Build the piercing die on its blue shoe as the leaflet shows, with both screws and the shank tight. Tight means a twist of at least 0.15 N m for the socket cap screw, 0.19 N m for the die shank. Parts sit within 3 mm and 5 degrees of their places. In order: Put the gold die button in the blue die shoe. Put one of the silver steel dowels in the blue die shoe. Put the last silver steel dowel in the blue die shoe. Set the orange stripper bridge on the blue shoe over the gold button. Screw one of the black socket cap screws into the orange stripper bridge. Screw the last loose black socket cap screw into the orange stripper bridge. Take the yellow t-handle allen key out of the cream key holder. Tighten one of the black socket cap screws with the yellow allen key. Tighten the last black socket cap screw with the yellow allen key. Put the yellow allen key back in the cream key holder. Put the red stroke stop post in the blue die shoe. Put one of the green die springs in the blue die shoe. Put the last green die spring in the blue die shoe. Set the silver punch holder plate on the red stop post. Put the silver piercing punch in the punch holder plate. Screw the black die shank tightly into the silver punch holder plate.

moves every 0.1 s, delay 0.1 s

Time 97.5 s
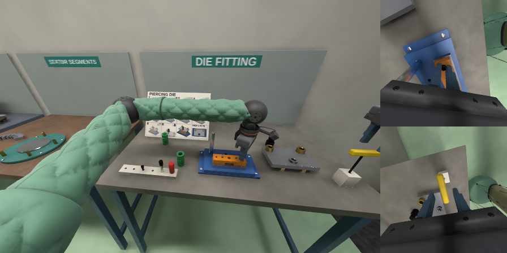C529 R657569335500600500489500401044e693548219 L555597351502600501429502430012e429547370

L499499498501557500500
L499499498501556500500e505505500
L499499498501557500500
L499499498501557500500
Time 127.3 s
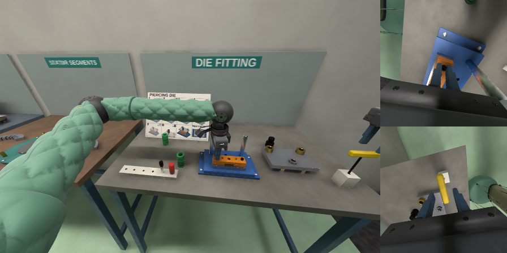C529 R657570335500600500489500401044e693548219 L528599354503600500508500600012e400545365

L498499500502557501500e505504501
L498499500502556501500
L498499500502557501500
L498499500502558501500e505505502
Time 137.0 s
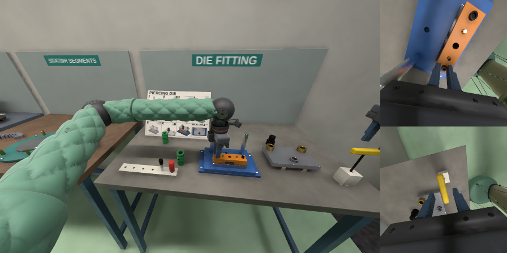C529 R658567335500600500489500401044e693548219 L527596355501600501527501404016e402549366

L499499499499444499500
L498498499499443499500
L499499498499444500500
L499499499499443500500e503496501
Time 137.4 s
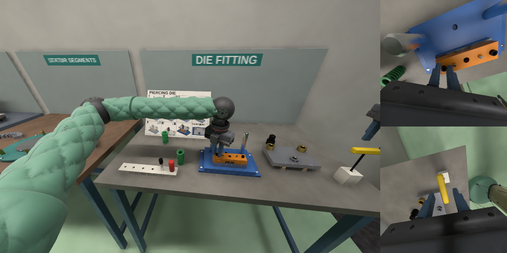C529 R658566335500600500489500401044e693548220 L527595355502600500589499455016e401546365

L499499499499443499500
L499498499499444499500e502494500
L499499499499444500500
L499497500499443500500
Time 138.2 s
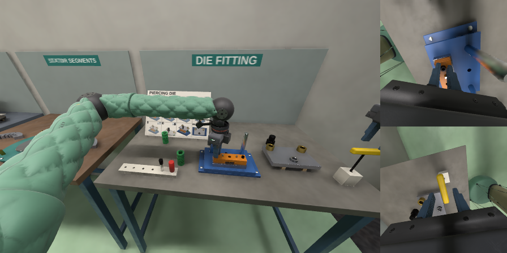C529 R658567335500600500489500401044e693548219 L527596355502600500546499589016e401542365

L499498499499443499500
L499498499499443499500
L499498499499444499500e504493500
L499499499499443500500
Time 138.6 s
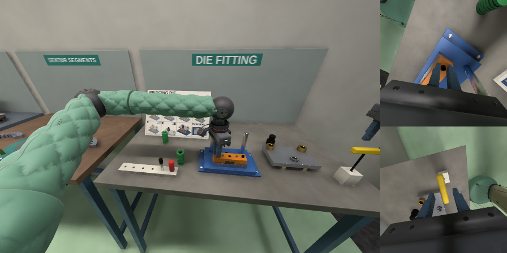C529 R658566335500600500489500401044e693548220 L527595355502600501456500590016e400537364

L499499499499442500500
L499499500499443499500
L499498500499443499500e503493500
L498498499499443499500
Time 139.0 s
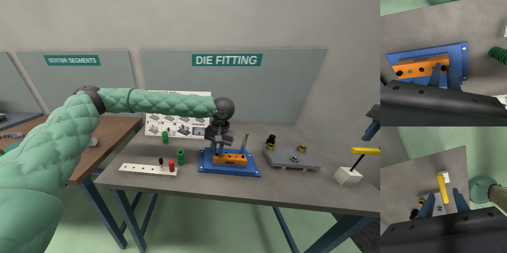C529 R658566335500600500489500401044e693548220 L527595355502600501407501538016e401535364

L499498499499443499500e505492500
L499499499499443500500
L499498499499443500500e505492500
L499499499500443499500
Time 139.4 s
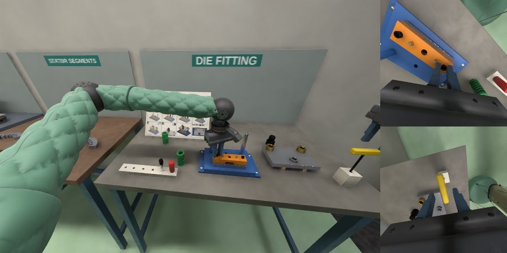C529 R658567335500600500489500401044e693548219 L528596355501600501415501447016e401530363

L499499499500447499500e504492499
L498498499499467499500
L499498499500488500500
L499499500500498500500
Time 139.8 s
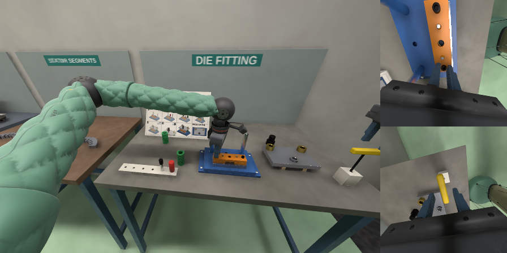C529 R657567335500600500489500401044e693548219 L527595355501600501459502409016e401527362

L499499499500500500484
hold
hold
hold
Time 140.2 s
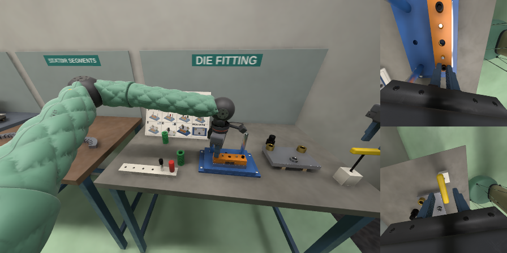C529 R658567335500600500489500401044e693548219 L527595354501600501461501408012e401527362

L499498500500504500500
L499499500501523500500
L499499500501544500500e503510503
L499499500501555500500
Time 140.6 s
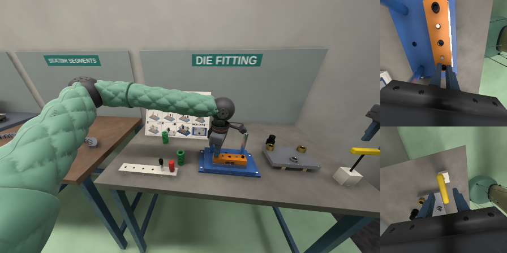C529 R658567335500600500489500401044e693548220 L527595355501600501449501414012e401528363

L499499499501557500500
L499499499502557500500e503512503
L499499499502558500500
L499499499501556500500
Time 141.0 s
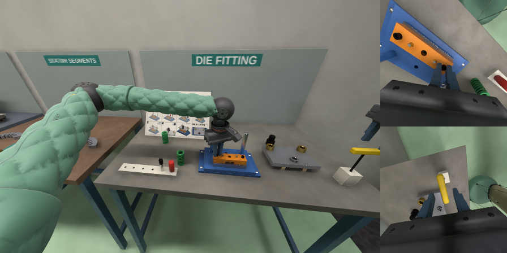C529 R657567335500600500489500401044e693548219 L527595355502600501402502479012e401532363

L499499499501557501500e504511503
L499499499501556501500
L498499499501556501500
L498499499501557501500e503510503
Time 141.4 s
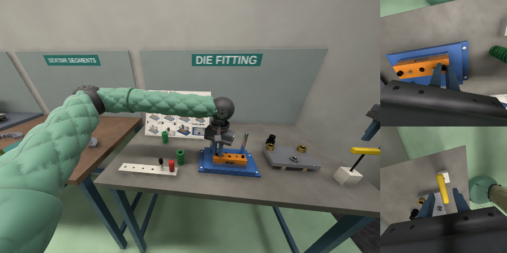C529 R657566335500600500489500401044e693548220 L528595355502600501418501557012e401535364

L498499499501557501500
L498499499502557501500
L498499500502556500500e504509502
L498499500501556501500
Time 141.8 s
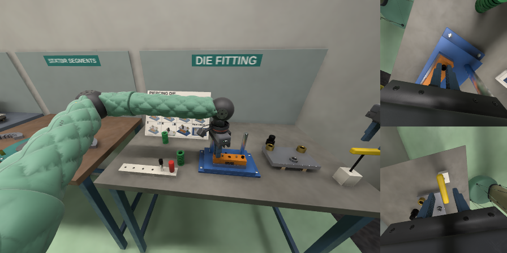C529 R657567335500600500489500401044e693548219 L527596354502600500488500599012e400540365

L498499500502556501500
L498499500502556501500e505507502
L498499500502556500500
L498499500502557500500
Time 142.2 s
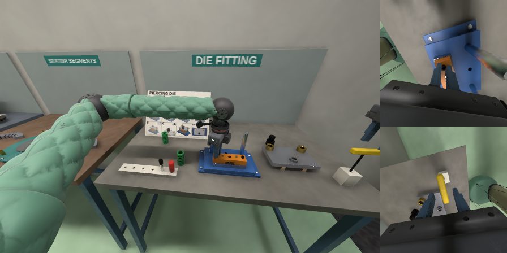C529 R657567335500600500489500401044e693548220 L527596354502600500565499576012e401543365

L498499500502556501500e505506502
L498499500502557501500
L498499500502557501500
L498499500501557500500e504506501
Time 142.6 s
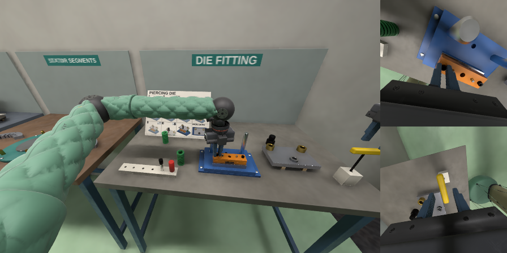C529 R657566335500600500489500401044e693548220 L527595354502600500600498503012e401545365

L499499500501557500500
L499499500502556500500
L499499500502556500500e504507502
L499499500502556501500
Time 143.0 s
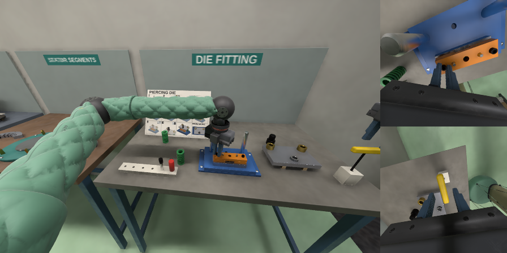C529 R657566335500600500489500401044e693547220 L527595354502600500562499421012e401548366

L499499500502553501500
L499499500501533500500
hold
L499499500500502500500
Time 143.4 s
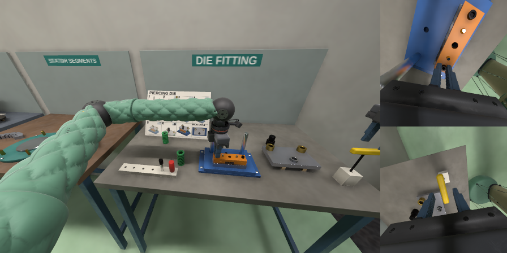C529 R658567335500600500489500401044e693548220 L527596354501600501507501400012e402550366

hold
hold
L499499500500499500514
L499499500500499500504
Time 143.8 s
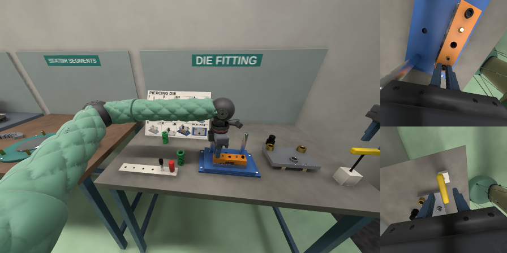C529 R658567335500600500489500401044e693548220 L527596355501600501505501400016e402550366

hold
hold
hold
hold
R498502499500500499500e500494503 L499493499
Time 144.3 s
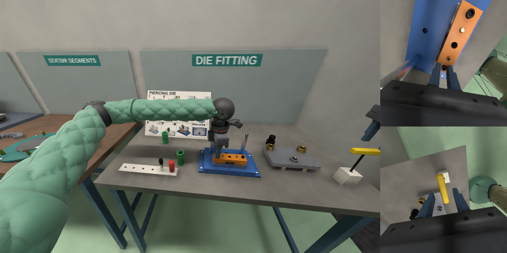C529 R657567335500600500489500401044e693548219 L527596355501600501505501400016e402550366

R498508500500500498500 L497488499500500500524
R497514500500500498500 L489483497500499500500
R497519499500500498500 L477484495500498500500
R498517499 L464486493500496500500
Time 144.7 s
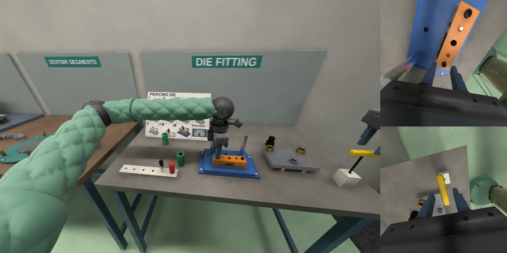C529 R657573335502600500489500401044e693549219 L526594354501600500506500400040e400550365

R499513499 L454493490500495500500e459498485
R499508499e500501503 L449497489500495500500
R499505499 L449497490500495501500
L450497490499494501500
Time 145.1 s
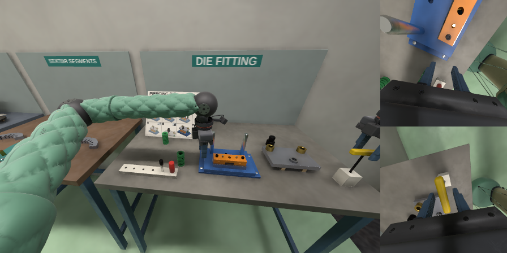C529 R657579335503600500489500401044e693550218 L508590351501600501512501401040e383547359

L450499489499494501500
L454497491499495501500
L459498492500496501500
L468500493500497500500
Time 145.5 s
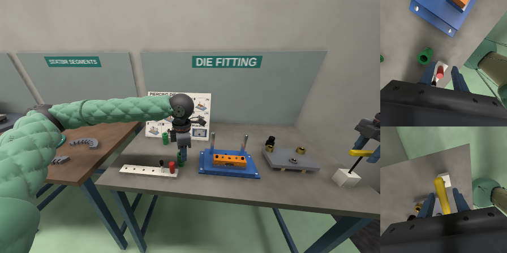C529 R657580336503600500489500401044e693551218 L488590347500600500520500402040e363549348

L476503494499497500500
L487505497
L494506499
L499504500
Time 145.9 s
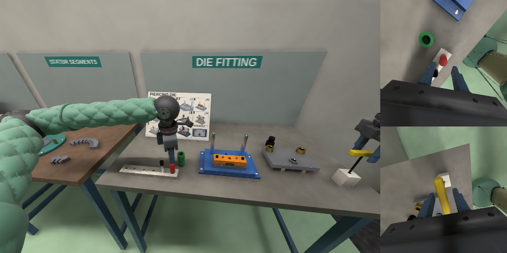C529 R658580336503600500489500401044e694551218 L478592345500600500524500403040e353551341

hold
hold
R498498499500500500460
R498498499500500500460
R499498499500500500460
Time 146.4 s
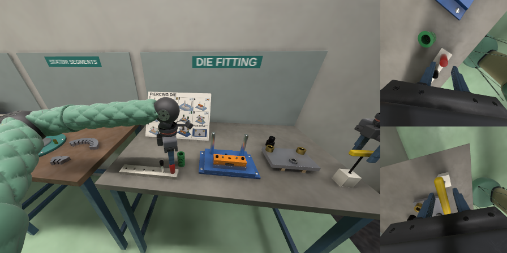C529 R657580336503600500489500401044e694551218 L478593345500600500524500403040e353552341

hold
R499498499500500500477
hold
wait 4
R499491499
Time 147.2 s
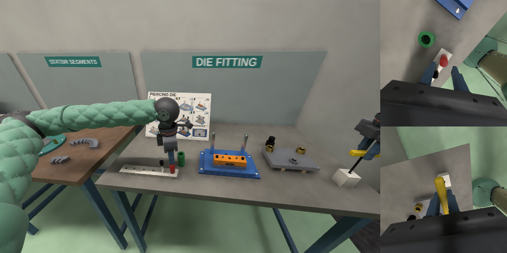C529 R657580336503600500489500401017e694551218 L478593345500600500524500403040e353552341

R499483499
R499469500
R497459500
R487454501500495499500
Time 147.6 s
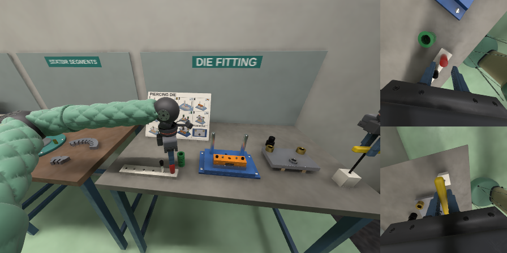C529 R658574336503600500489500401017e693549219 L478593345500600500524500403040e353552341

R475458503500489499500
R460472505500482500500e497484527
R449489506500477501500e496485528
R444496507500474501500
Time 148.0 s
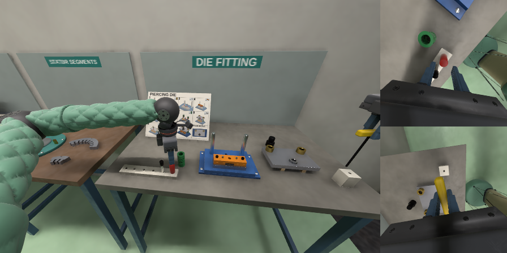C529 R645558338503600500508500400017e692543230 L478593345500600500524500403040e353552341

R443498508500474501500
R443498508500474501500
R443497507500474501500e491488539
R443497507499474501500e489486541 Le502498502
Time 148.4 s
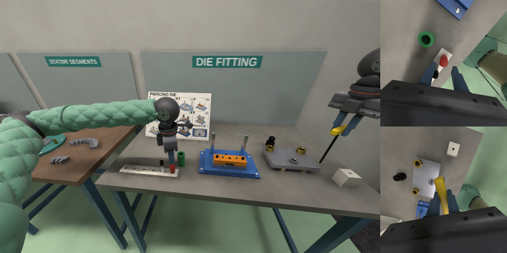C529 R622557341502600501545500411017e690538244 L478593345500600500524500403040e353551341

R443497507499474500500e487486544
R444497507500474500500e485488545
R443497507500474501500e483489546
R443497507500474501500e481490547
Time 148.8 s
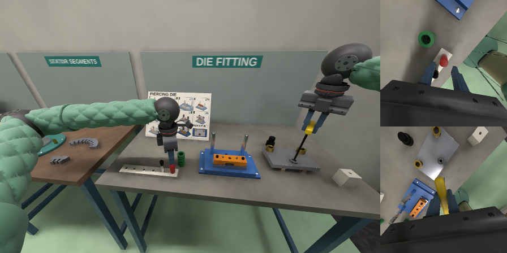C529 R601557344502600501573499431017e686533256 L478593345500600500524500403040e354550340

R443497507500474501500e478489548
R443497507500474501500e475490549
R443497507500474500500e472490550
R442497507500474500500e469492551
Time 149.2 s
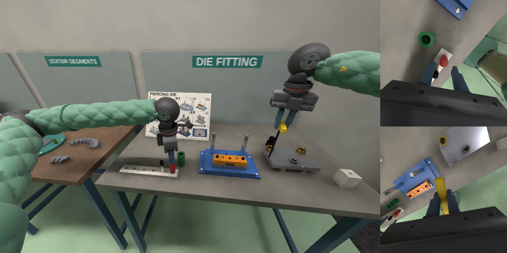C529 R574556348500600501595500468017e674527280 L478593345500600500524500403040e354550340

R443497507499474500500e467493550
R444498506499474501500e465495548
R445497506500474501500e464497546
R447497506500475501500e461498545 L500498498
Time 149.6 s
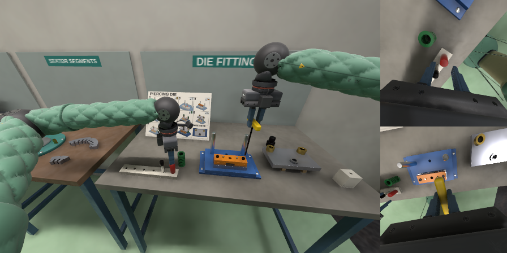C529 R554556350500600500600500501017e664524295 L478593345500600500524500403040e354550340

R450498506500477500500e461499542
R460500505500481500500e468501533
R469501503500485500500
R484504501500492501500
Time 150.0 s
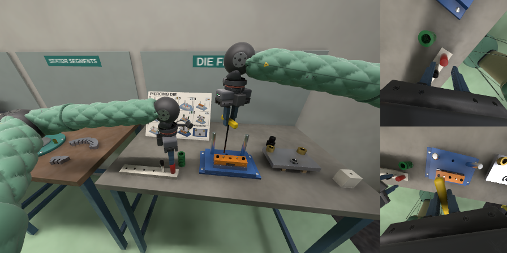C529 R533556353501600499594500535017e649522311 L478593344500600500524500403040e354550340

R495506499
R502504499
R502501499
hold
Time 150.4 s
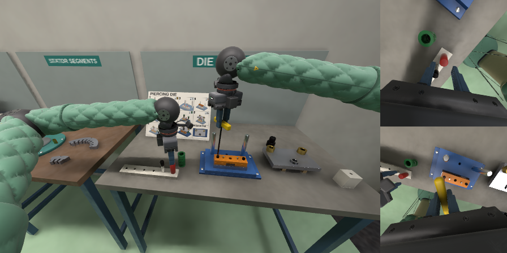C529 R529558354500600499591501541017e646523314 L479593344500600500524500403040e354550340

hold
hold
hold
R502498498
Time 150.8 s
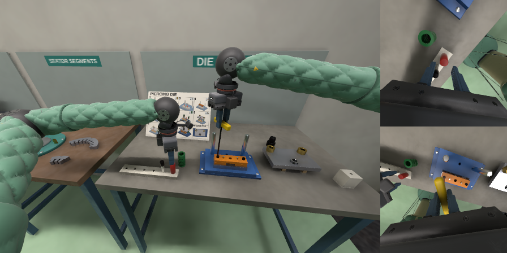C529 R529558354500600499591501541017e646523314 L478593344500600500524500403040e354550340

R503499498
R503499498
hold
hold
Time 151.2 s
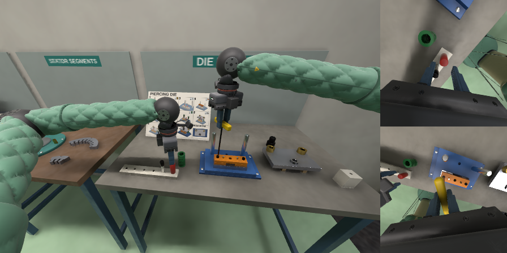C529 R529559354500600499591501541017e647524314 L478593344500600500524500403040e354550340

hold
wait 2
R501502499501500500500
R501505499
R500506498
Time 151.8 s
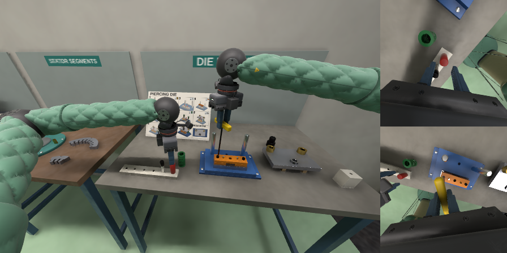C529 R529559354500600500591500541017e647524314 L478593344500600500524500403040e354550340

R500505498
hold
R501502499500504501500
R501502499500521501500e500499499
